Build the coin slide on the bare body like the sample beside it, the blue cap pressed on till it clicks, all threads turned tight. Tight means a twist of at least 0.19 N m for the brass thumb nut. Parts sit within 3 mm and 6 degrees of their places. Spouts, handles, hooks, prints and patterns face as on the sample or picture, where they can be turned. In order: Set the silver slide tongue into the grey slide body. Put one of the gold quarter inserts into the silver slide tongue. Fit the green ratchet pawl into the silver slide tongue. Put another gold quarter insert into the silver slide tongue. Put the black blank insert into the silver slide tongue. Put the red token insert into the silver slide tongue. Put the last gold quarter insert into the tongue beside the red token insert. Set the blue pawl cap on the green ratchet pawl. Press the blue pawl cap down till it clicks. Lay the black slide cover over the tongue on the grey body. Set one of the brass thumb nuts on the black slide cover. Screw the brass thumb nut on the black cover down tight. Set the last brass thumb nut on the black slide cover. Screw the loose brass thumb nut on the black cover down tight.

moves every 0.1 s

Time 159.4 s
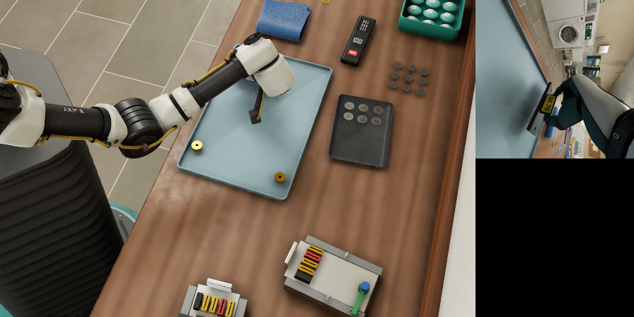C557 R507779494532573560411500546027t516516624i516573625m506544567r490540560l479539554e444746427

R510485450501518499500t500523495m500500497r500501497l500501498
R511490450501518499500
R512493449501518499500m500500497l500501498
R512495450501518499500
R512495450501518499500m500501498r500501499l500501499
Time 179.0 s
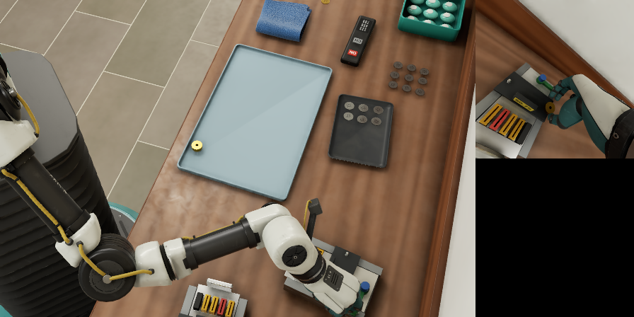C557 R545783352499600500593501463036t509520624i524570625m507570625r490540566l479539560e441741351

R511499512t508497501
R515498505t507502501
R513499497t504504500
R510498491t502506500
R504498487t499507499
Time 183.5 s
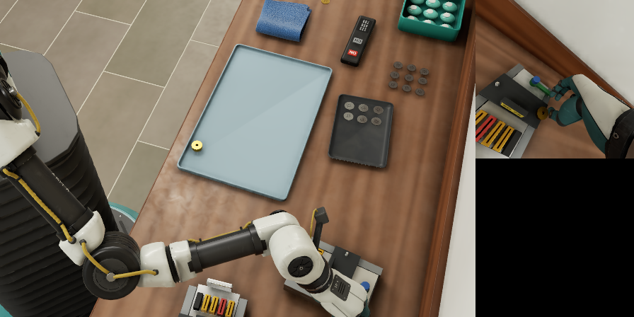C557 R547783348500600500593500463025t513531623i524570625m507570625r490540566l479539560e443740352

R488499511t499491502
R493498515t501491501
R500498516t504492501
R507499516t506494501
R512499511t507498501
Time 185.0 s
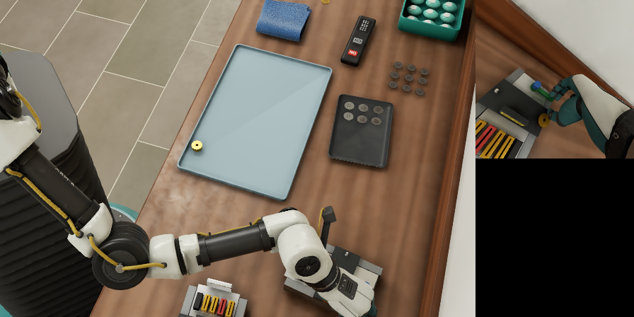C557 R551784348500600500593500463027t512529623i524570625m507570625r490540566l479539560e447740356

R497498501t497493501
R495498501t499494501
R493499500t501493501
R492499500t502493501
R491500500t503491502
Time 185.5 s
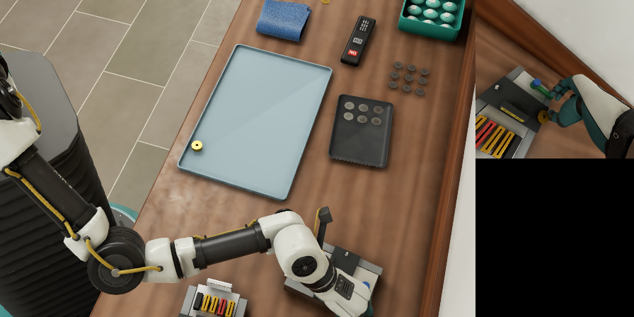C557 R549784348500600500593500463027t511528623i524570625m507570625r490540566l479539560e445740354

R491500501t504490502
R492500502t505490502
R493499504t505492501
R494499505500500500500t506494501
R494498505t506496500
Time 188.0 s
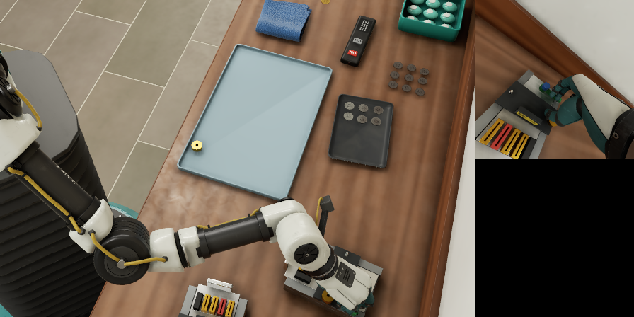C557 R551784354500600500593500463029t519527624i524570625m507570625r490540566l479539560e447742359

R501498492t493503499
R498498491t492502499
R496499491t491500499
R495499491t490497499
R495500493t493493500
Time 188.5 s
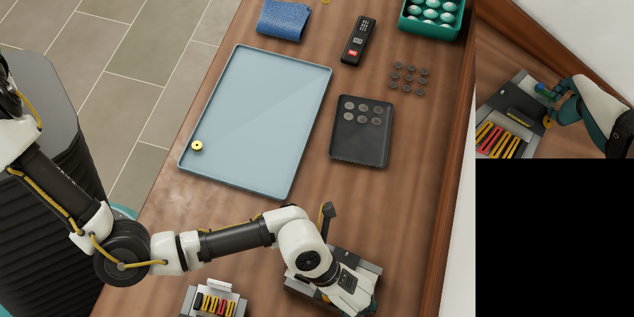C557 R551784350500600500593500463022t514533622i524570625m507570625r490540566l479539560e447741358

R494499494t494491501
R493499496t497489502
R492499497t500490502
R491500498t502490502
R491500499t502488502
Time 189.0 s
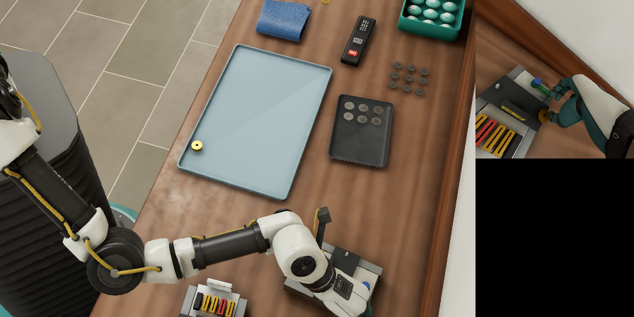C557 R549784348500600500593500463030t509525624i524570625m507570625r490540566l479539560e445740354

R492499500t504491502
R492499502t505492501
R493499504t506494501
R494498505
R494498504t505501500
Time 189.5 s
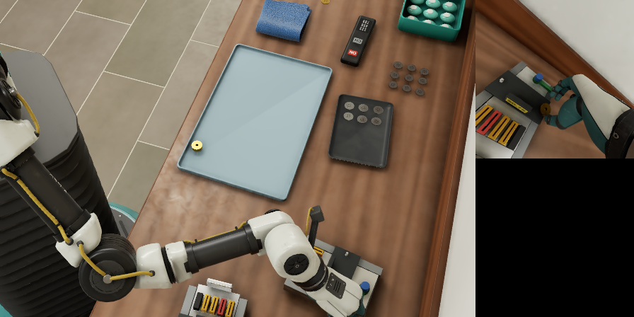C557 R546784349500600500593500464039t514517625i524570625m507570625r490540566l479539560e442740351

R495498505t504503500
R497498506t503504500
R498498506t502505500
R498498507t502505500
R498498507t501506499
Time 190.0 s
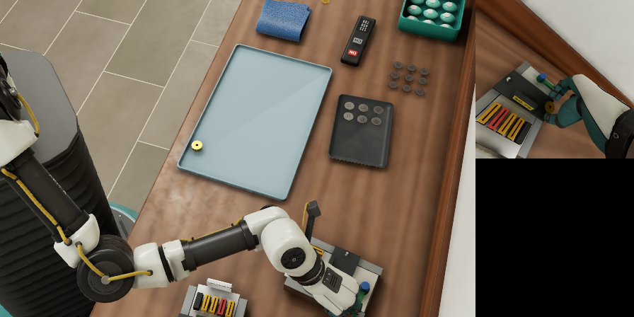C557 R544784352500600500593500463035t516520625i524570625m507570625r490540566l479539560e441741351

R500498506t501506499
R502498505
R504498505t502505499
R505498506t503506499
R505498507
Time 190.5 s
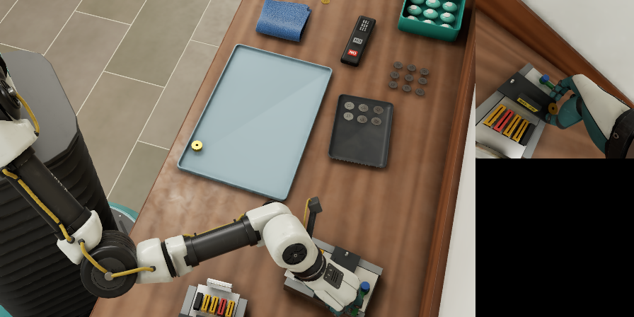C557 R545784354500600500593500464036t514520625i524570625m507570625r490540566l479539560e442742353

R506498505t505509499
R506498501t502508499
R506498499
R506498499t499508499
R505498499
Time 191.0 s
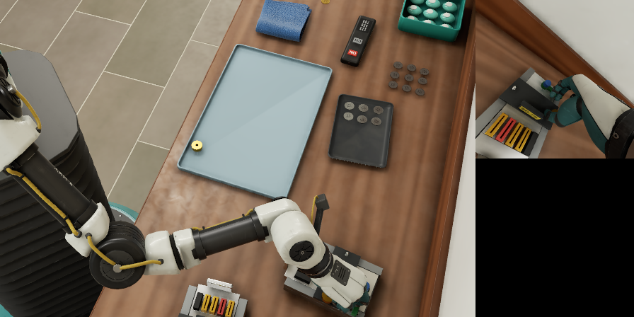C557 R549784355500600500593500463030t519525624i524570625m507570625r490540566l479539560e445743357

R504498497t496505499
R503498495t496503499
R502498494t495502500
R501498493t494500500
R501498493t493498500
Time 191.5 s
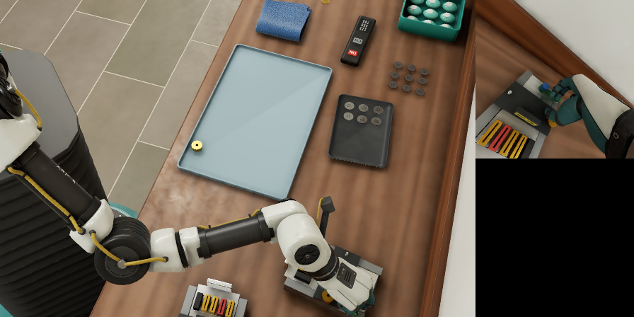C557 R551784353500600500593500463027t520529624i524570625m507570625r490540566l479539560e447742359

R499498492t492497500
R497499491t491497500
R495499490t489497500
R494499490t488496500
R498498500500500500500t486495500
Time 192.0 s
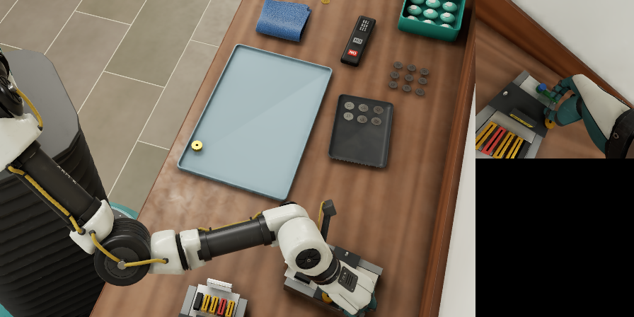C557 R552784352501600501593500463027t522528624i524570625m507570625r490540566l479539560e447741358

R498499502t484494500
Rt484493500
R496499498499499501500
R496499497t486492499
Rt487491499
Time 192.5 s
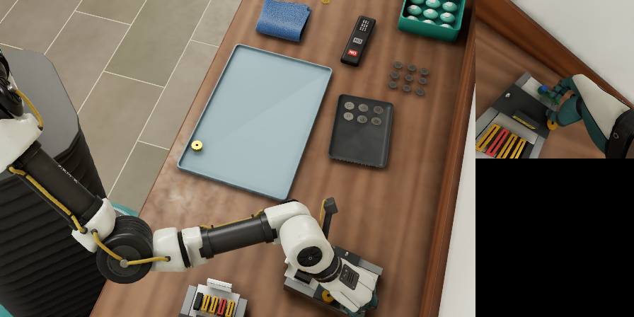C557 R552784353500600501593500463028t516528624i524570625m507570625r490540566l479539560e448741359

Rt487490499
R498498499
R500496501498499501500t487489500
R499491501t488489500
R497486499
R496487498t491490500
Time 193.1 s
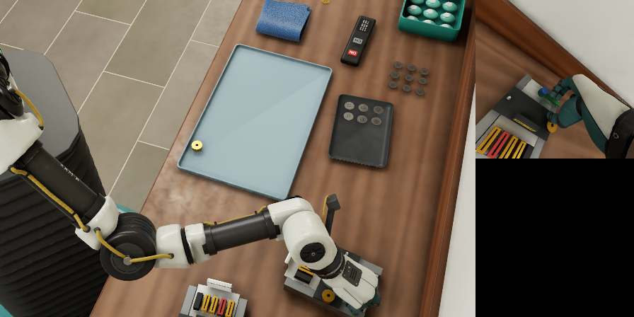C557 R553782354500600500593500463032t509523624i524570625m507570625r490540566l479539560e449741360

Rt495492500
Rt506502501
Rt510507501
Rt509507500
hold
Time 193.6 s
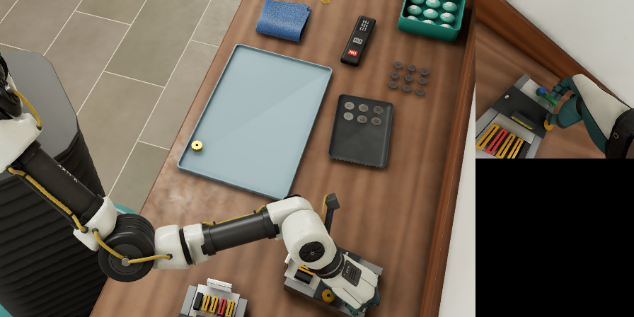C557 R553781353499600499593500464034t512522625i524570625m507570625r490540566l479539560e449740360

R499497501t502502500
R500497502t501501500
hold
R499498501
hold
hold
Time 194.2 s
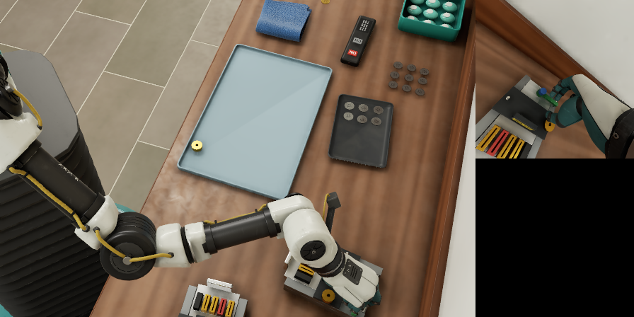C557 R553780354499600499593500464031t515524624i524570625m507570625r490540566l479539560e449740361

R499497500
R497496500
R489495500
R480495499501500499500
R474497499
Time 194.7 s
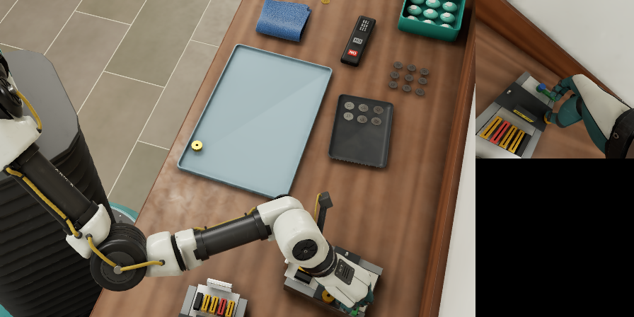C557 R548779353500600500593500464031t515524624i524570625m507570625r490540566l479539560e446741356

R475499499501497499500
R484500500500481500500
R494499501500464501500
R499497501500458500500
R500497501501461500500
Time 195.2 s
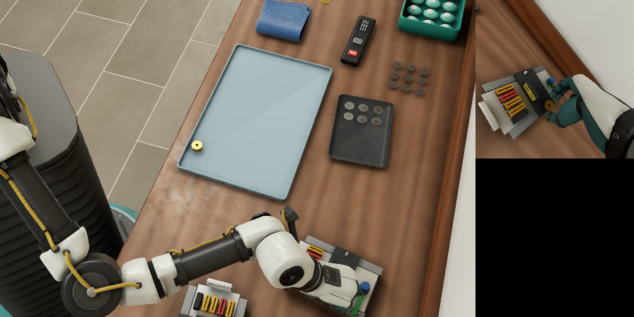C557 R543780353500600500600500509031t515524624i524570625m507570625r490540566l479539560e438732340

R500498501501462500500
R500498501500463500500
R499497501500464499500
R499498501500465500500
R499498501500467500500
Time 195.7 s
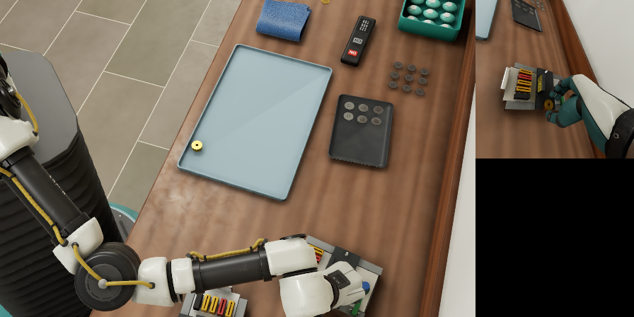C557 R543780353500600500575500567031t515524624i524570625m507570625r490540566l479539560e446727342

R499498503501468500500
R498501503501477500500
R497505503500489500500
R497508501
R497507500t500503500i500496500m500496500
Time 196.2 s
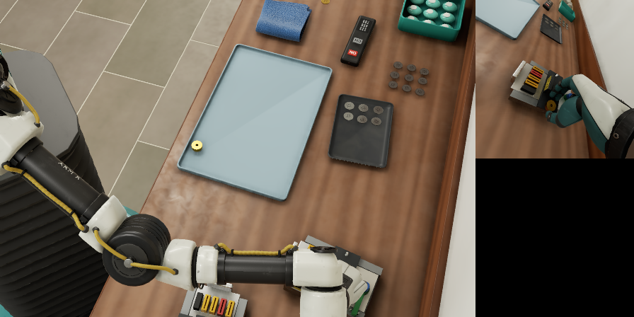C557 R543783354499600501555500584031t515524624i524570625m507570625r490540566l479539560e456725352

R497504500t500505500i500495500m500495500
R498500500i500495500m500495500
R498498501t500501500i500495500m500495500
Rt500499500i500495500m500495500
Ri500495500m500495500
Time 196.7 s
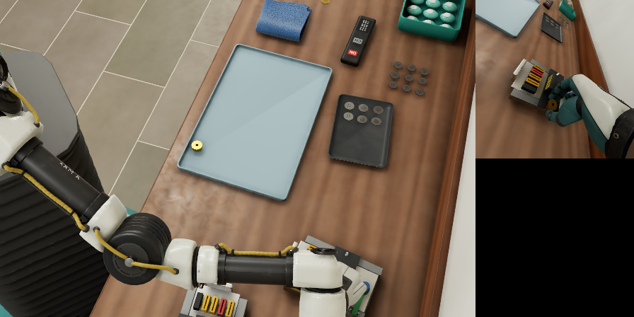C557 R543784353499600501555500584021t514526625i524562626m507562626r490540566l479539560e456725353

R498498501i500494500m500494500
Rt501505499i499498499m500498499
Rt502518495i498493497m499494496r500501498l500501498
Rt503530490i497488495m499489494r500500497l500500497
Rt504533487i497485494m499486493r500500497l501500497
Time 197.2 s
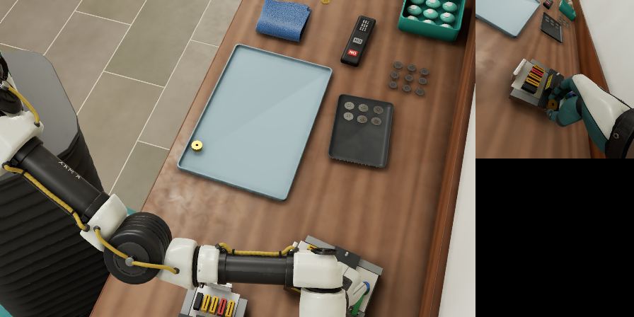C557 R543784353499600501555500584017t514529624i524561625m506560625r490540564l479539558e456725353

Ri497484494m499485493r500500497l501500497
Ri497483494r500500497
Rr500500497l500500498
R498498501r500500497l500500498
hold
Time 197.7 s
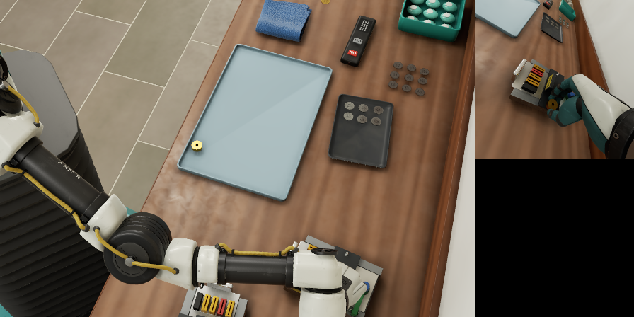C557 R543784353499600501555500584016t513529624i523561626m505560625r490540559l479539554e456725353

R498498500500506500500i498483493r500501497l500501498
R498498500500514500500
R498498500499518499500
R498498500499519499500t507531488r499501499l500501499
R498498500500520500500
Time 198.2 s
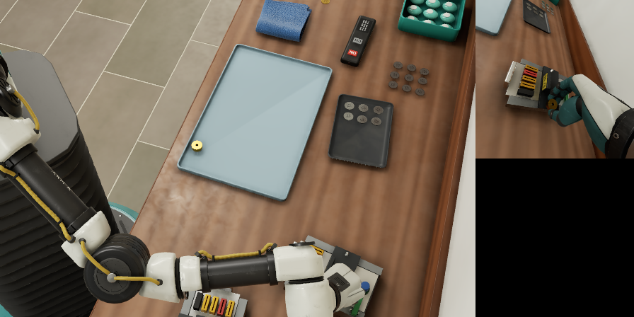C557 R543784353500600500574500567014t511530623i526560625m505559625r490541557l478541552e448728346

R498498501500520500500t509528489r500501499l500501499
R499498501500520500500t510528489r500502499l500501499
R499498501500519500500t511529488i495483493
R499498501500513500500t512530488
hold
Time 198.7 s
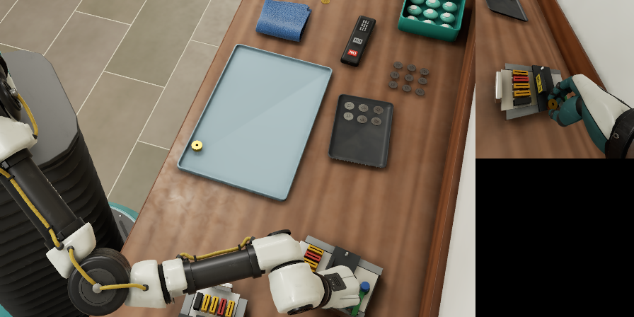C557 R543784353500600501590500544014t510530623i526559625m505559625r490543556l478542551e442730340

R499498501500502500500
hold
Rt513530488
R499498501500503500500
R499498501500510500500
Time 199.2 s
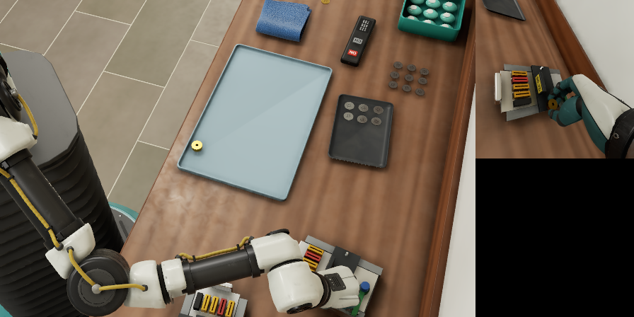C557 R543784353500600501591500541015t511530624i526559625m505559625r490543556l478542551e441730340

R499498501500517500500t513531487i495482492
R500498500500520499500
R500497500499517499500
hold
R500497500500504500500
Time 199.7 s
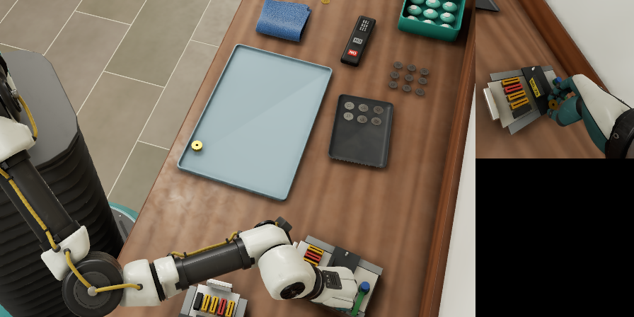C557 R543784353501600500598499518014t513530624i526558625m505560625r490543556l478542551e439733340

hold
hold
R500497499499508500500
R500497499499514500500
R500497499500512500500
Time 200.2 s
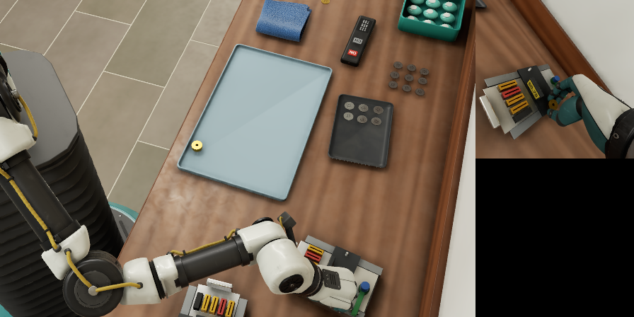C557 R543784354500600501600500505014t513530624i526558625m505560625r490543556l478542551e438734341

hold
hold
hold
R500497498499508500500
R500497498499515500500
